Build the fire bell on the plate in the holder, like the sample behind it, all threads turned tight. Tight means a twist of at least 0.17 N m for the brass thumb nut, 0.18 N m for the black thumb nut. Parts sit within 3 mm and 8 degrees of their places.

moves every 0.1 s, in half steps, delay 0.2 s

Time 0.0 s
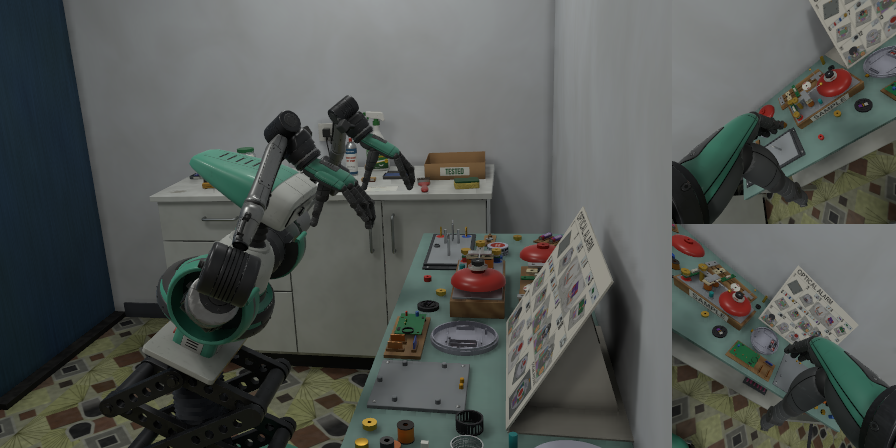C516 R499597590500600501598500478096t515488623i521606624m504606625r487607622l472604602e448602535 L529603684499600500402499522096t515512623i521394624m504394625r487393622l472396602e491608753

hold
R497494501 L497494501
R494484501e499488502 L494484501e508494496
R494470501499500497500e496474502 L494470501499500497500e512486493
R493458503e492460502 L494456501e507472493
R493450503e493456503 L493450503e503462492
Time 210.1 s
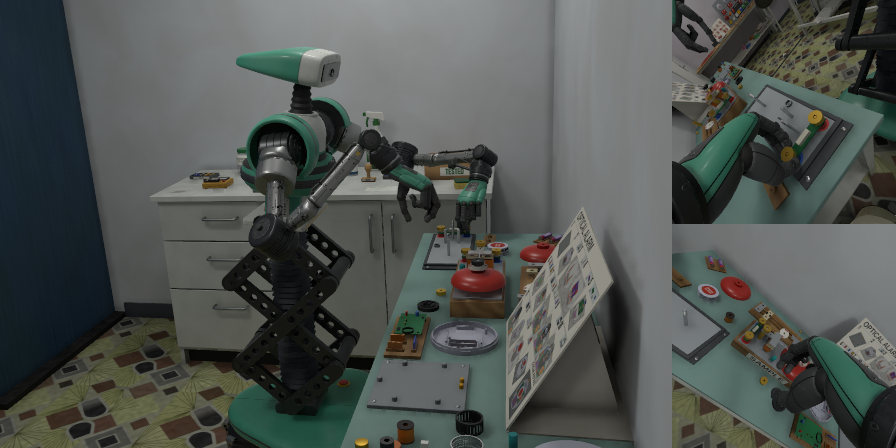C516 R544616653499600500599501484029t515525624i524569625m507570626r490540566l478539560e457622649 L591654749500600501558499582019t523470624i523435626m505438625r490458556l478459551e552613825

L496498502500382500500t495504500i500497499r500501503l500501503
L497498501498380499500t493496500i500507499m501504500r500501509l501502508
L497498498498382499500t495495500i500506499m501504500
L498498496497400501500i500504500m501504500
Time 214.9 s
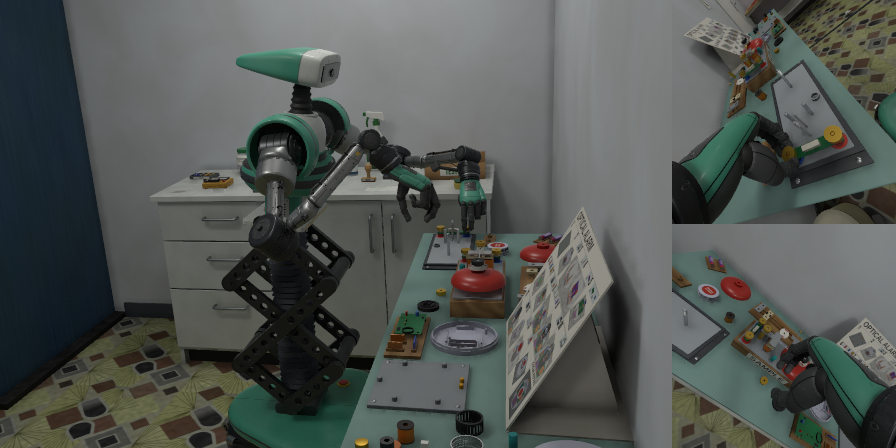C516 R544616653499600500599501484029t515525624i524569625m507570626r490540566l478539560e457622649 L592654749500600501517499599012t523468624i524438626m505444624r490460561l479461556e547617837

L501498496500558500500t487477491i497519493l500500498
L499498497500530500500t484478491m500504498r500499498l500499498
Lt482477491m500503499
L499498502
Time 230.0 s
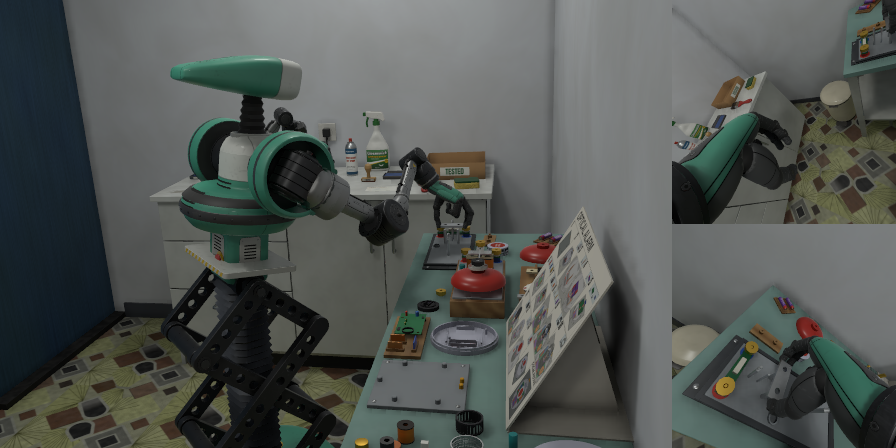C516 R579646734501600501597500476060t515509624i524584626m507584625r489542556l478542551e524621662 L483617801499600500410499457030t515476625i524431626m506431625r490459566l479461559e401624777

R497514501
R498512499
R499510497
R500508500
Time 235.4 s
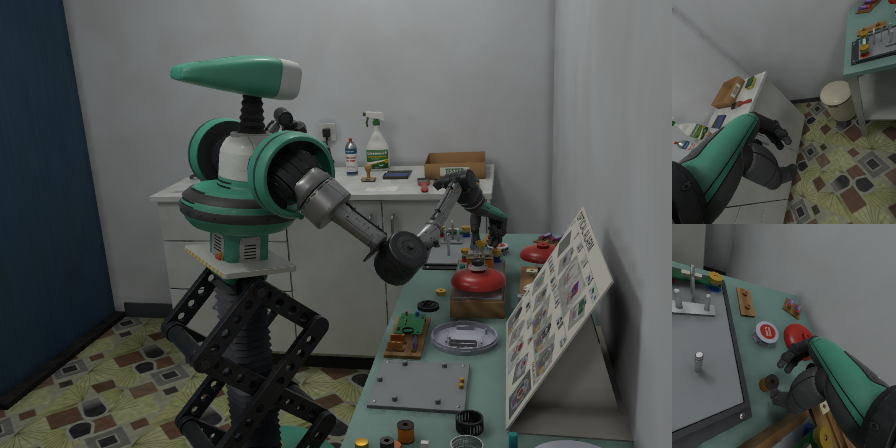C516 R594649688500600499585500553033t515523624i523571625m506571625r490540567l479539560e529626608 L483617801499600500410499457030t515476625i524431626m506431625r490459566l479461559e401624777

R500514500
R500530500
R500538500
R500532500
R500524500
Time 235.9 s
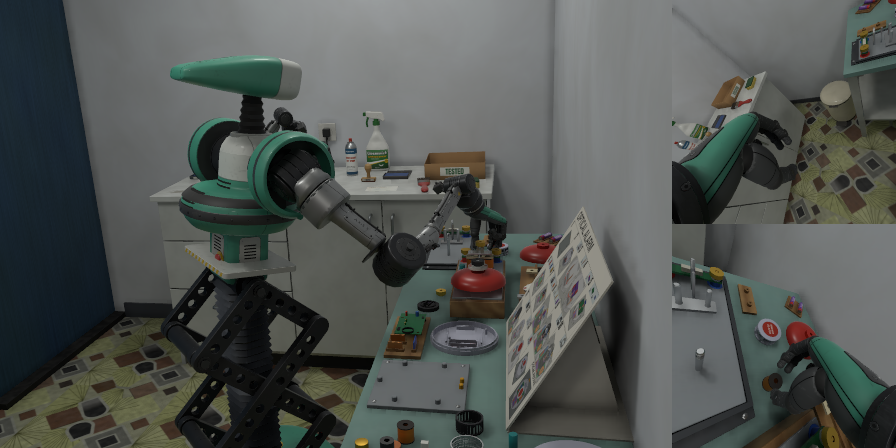C516 R594654688500600499585501553033t515523624i523571625m506571625r490540567l479539560e528627607 L483617801499600500410499457030t515476625i524431626m506431625r490459566l479461559e401624777

R500518500
hold
R500502500
hold
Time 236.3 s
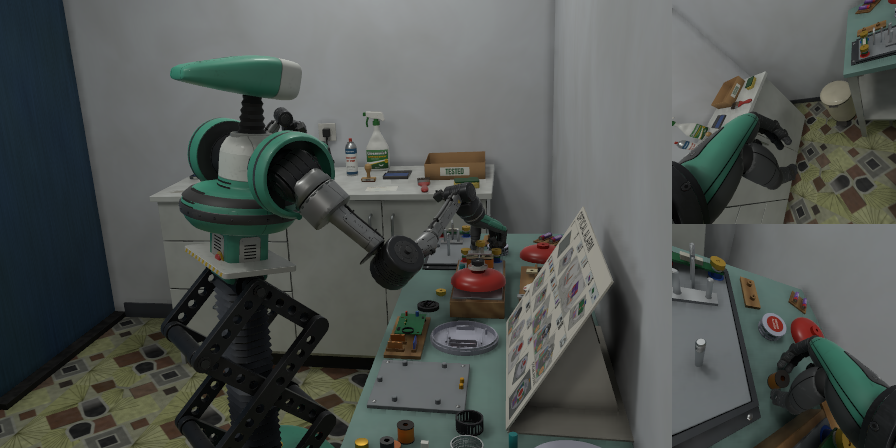C516 R594658689500600499585501553033t515523624i523571625m506571625r490540567l479539560e527628607 L483617801499600500410499457030t515476625i524431626m506431625r490459566l479461559e401624777

Rt500506500i500494500m500494500
Rt500511500i500489500m500489500
Rt500504499i500498499m500498499r500500499l500500499
Rt501508498i500498499m500497498r500500498l500500498
Rt501514496i499497498m499495497r500500497l501500497
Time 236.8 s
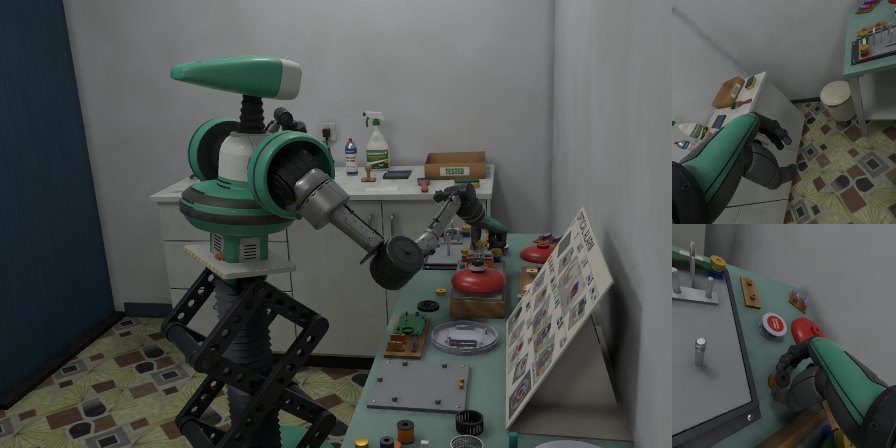C516 R594658689500600499585500553022t515527625i524564626m507565626r490540566l478539560e527628607 L483617801499600500410499457030t515476625i524431626m506431625r490459566l479461559e401624777

Ri499494499r500500497
Rm500493498r500500497l501501497
Ri499493499m500492498r500500497
Rt501510497i499494498m500493498r500500497l500500498
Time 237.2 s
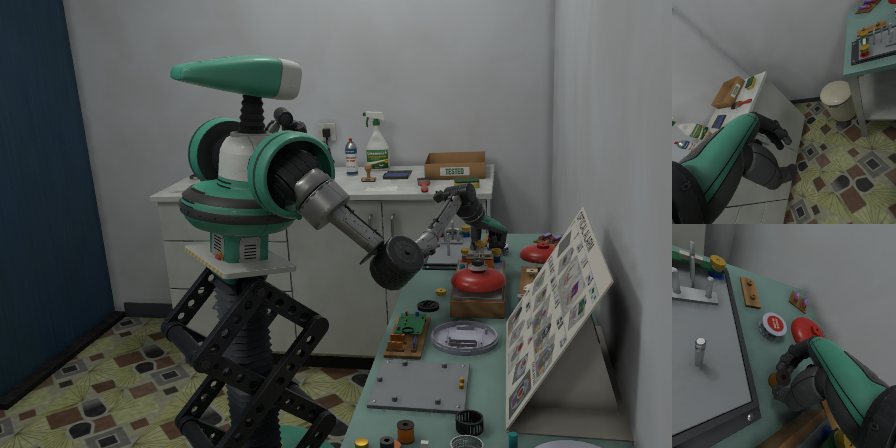C516 R594658689500600499585501553021t515530624i523565625m506566625r490540563l479539556e527628607 L483617801499600500410499457030t515476625i524431626m506431625r490459566l479461559e401624777

Rt500508498i500496499m500494498r500500497l500500498
Rm500495498l500500498
Rr500501497l500501498
Rl500501498
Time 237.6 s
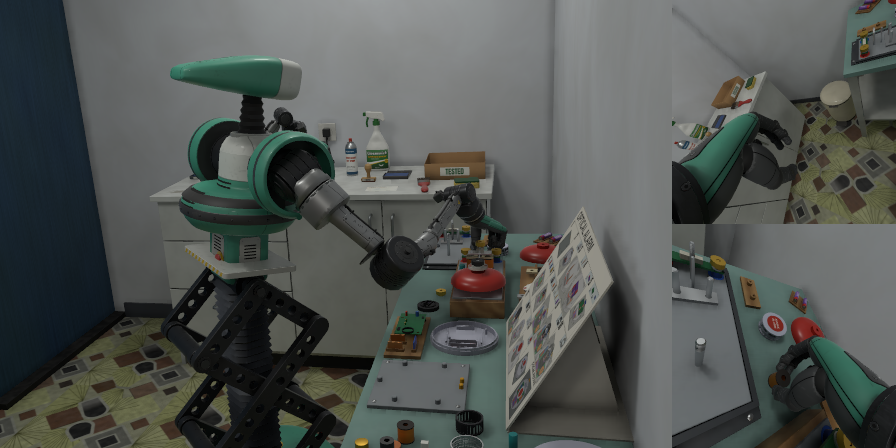C516 R594658689500600499585501553021t515529624i524565625m506566625r490540559l479540554e527628607 L483617801499600500410499457030t515476625i524431626m506431625r490459566l479461559e401624777

hold
Rr500501498l500501499
R500484500
R499458502
R495436518r499502499
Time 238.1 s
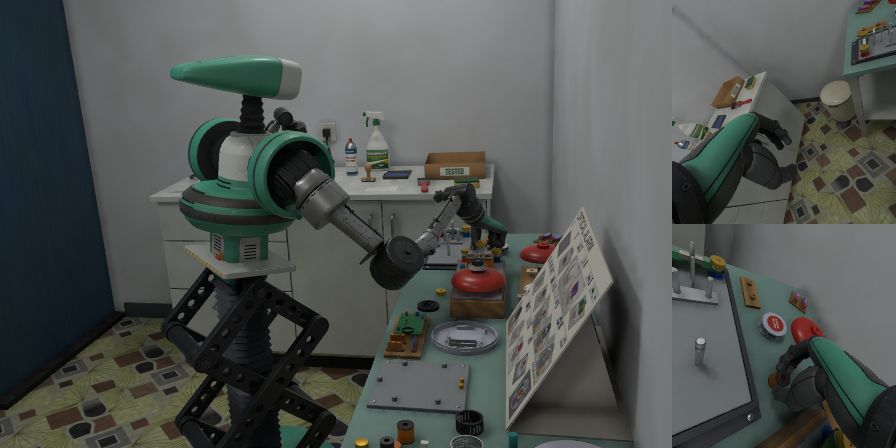C516 R594658689500600499585501553021t515529624i524565625m506566625r490541557l478541552e527628607 L483617801499600500410499457030t515476625i524431626m506431625r490459566l479461559e401624777

R488432547499502502500
R481442579t501511497i499496499m500494498
R476462597501500503500t501512497i499495499
R474476605t501513496i499494498m500493497
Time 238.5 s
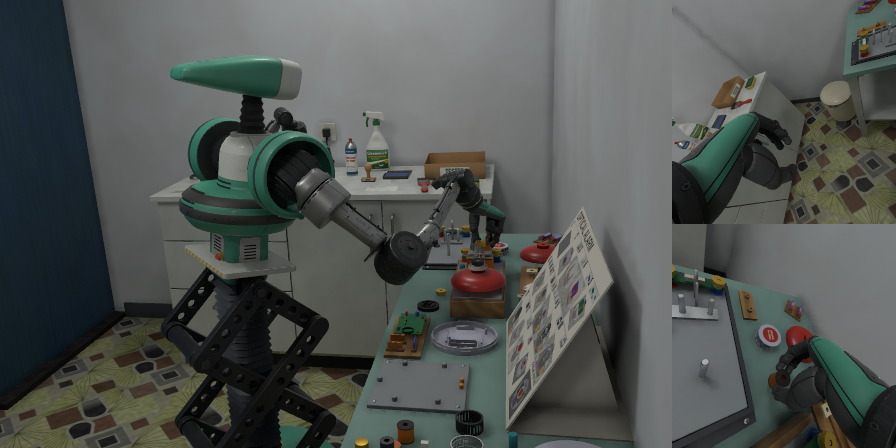C516 R592646695499600499585501552021t515529624i524565625m506566625r490543556l478542551e531625616 L483617801499600500410499457030t515476625i524431626m506431625r490459566l479461559e401624777

R474482605503502502500
R472482607503502502500e509482588
R474482605e505476587
R478492591502500501500e499480574
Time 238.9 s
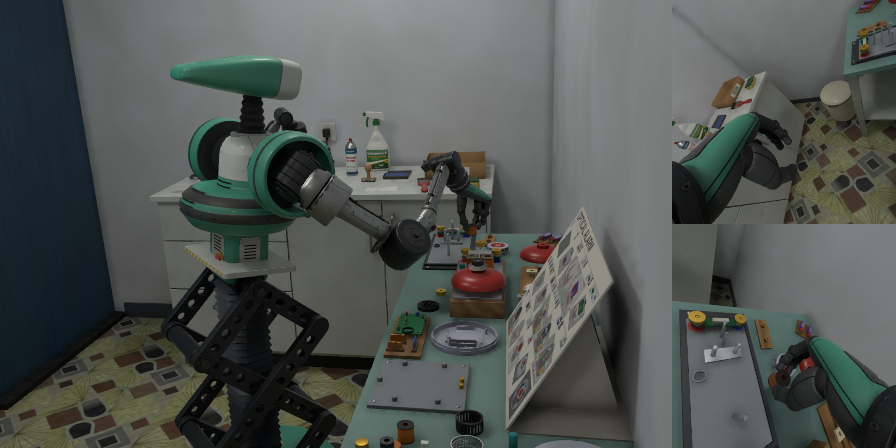C516 R588641713498600500585502552020t515530624i524564625m506565625r490543556l478542551e533624629 L483617801499600500410499457030t515476625i524431626m506431625r490459566l479461559e401624777

R485510562
R492520531502502501500
R499512509
hold
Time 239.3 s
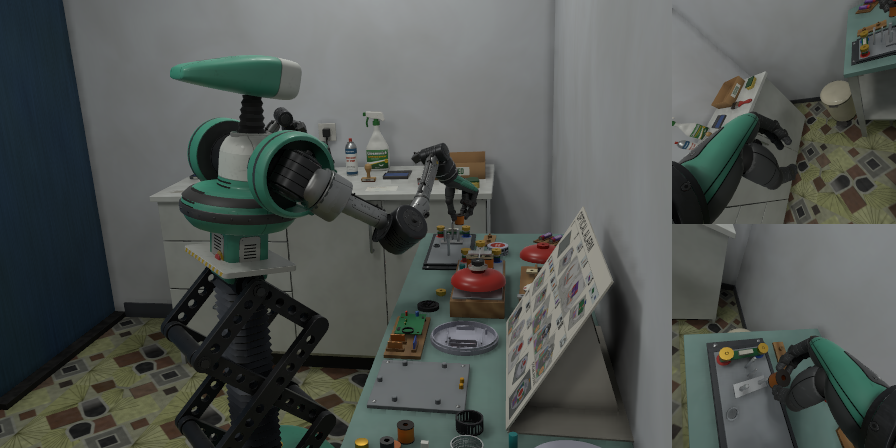C516 R583641731496600501586503552020t515529624i524564625m506565625r490543556l478542551e533621644 L483617801499600500410499457030t515476625i524431626m506431625r490459566l479461559e400624777

R498500499
hold
R498502499
R501510498
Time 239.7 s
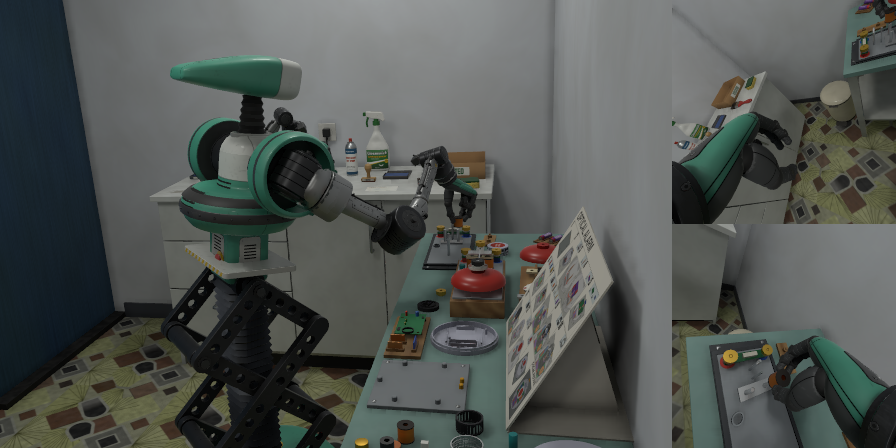C516 R583642733496600501586503551020t515529624i524564625m506565625r490543556l478542551e533621645 L483617801499600500410499457030t515476625i524431626m506431625r490459566l479461559e400624777

R501514498503500499500
R500514500
R500510500
R500510500
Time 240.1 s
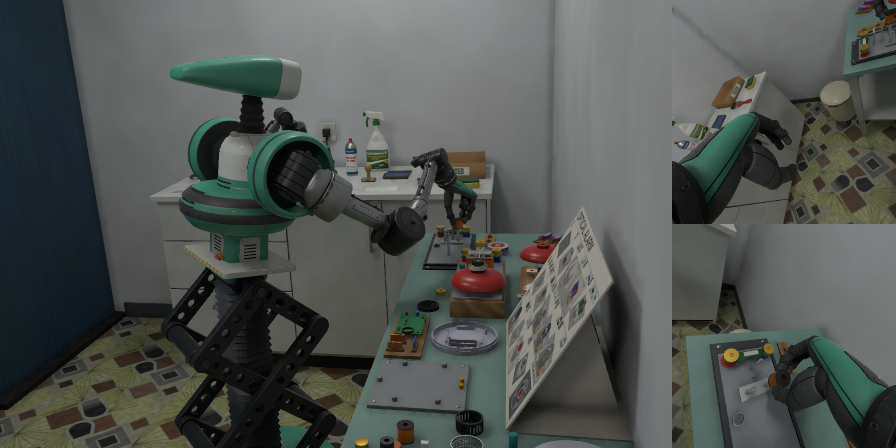C516 R583644733496600502586502551020t515529624i524564625m506565625r490543556l478542551e532622644 L483617801499600500410499457030t515476625i524431626m506431625r490459566l479461559e400624777

R498508499
hold
hold
hold
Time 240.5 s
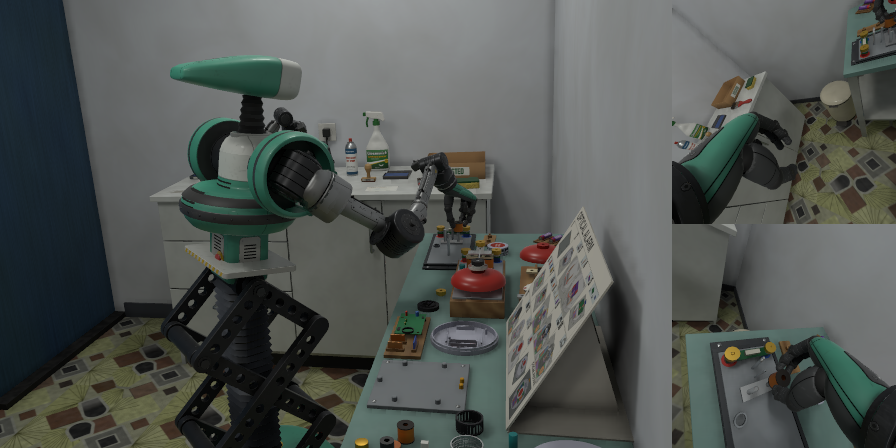C516 R583646733496600503586502551020t515529624i524564625m506565625r490543556l478542551e532623644 L483617801499600500410499457030t515476625i524431626m506431625r490459566l479461559e400624777

R500510500
R500522500
R500530500
R500528500
R500522500
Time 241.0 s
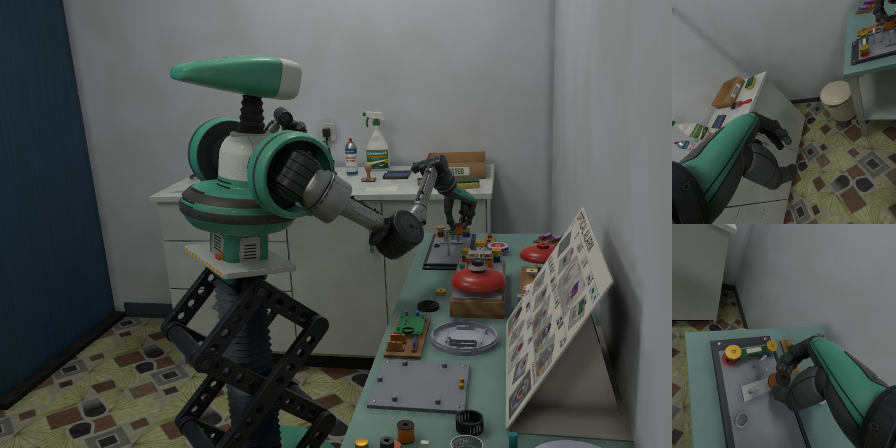C516 R583649733496600503586502551020t515529624i524564625m506565625r490543556l478542551e531624643 L483617801499600500410499457030t515476625i524431626m506431625r490459566l479461559e400624777

R500516500t501510497i499496499m500495498
Rt500504500i500499500m500498500
Rt500499500i500501500m500501500
R500500500t500499500i500501500m500501500
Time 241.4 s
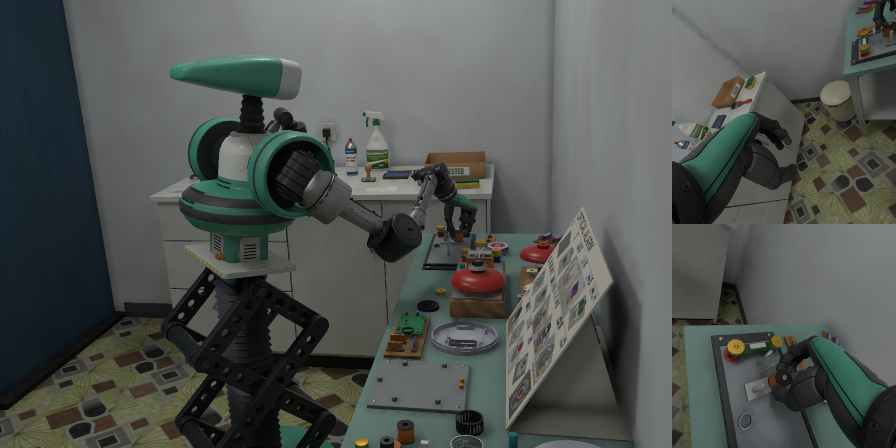C516 R583653733496600502586502551021t515529624i524564625m506565625r490543556l478542551e530625643 L483617801499600500410499457030t515476625i524431626m506431625r490459566l479461559e400624777

Rt500499500i500502500m500502500
Rt500498500i500503500m500503500
Rt500497500i500503500m500503500
hold
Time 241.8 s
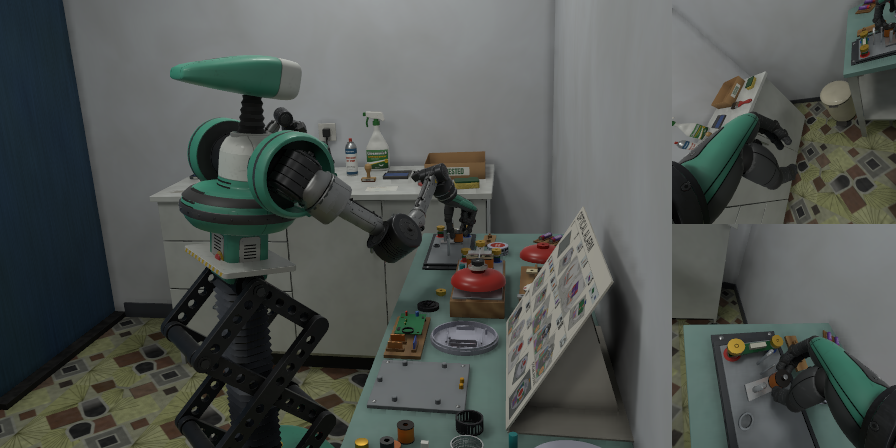C516 R583654733496600503586502551024t515527624i524566625m506567625r490543556l478542551e530625643 L483617801499600500410499457030t515476625i524431626m506431625r490459566l479461559e400624777

Rt500498500r500498504l500499502
Ri500501500r500499503l501498505
Rr500498507l500499504
Ri500501500r500499504
Rl500500502
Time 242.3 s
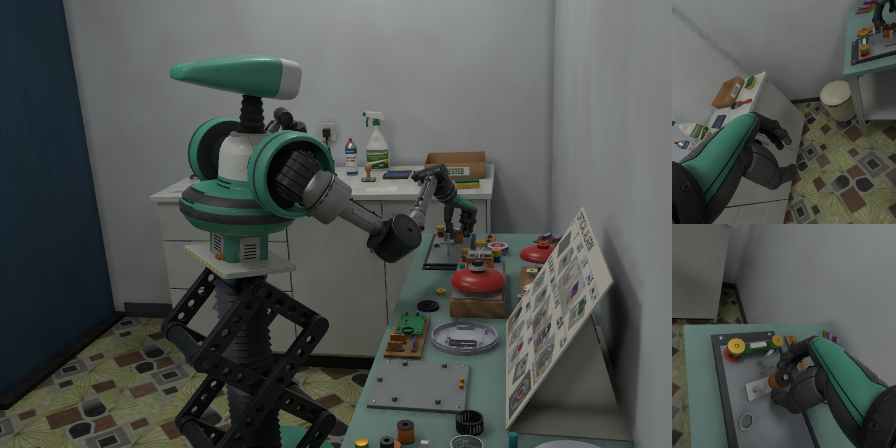C516 R583654733496600503586502551030t514524624i524569625m507570625r490542558l478540553e530625643 L483617801499600500410499457030t515476625i524431626m506431625r490459566l479461559e400624777

Rr500500502
Rr500500502
Rr500500502l501500502
Rr500500502
R498494499
R498468499l500499501
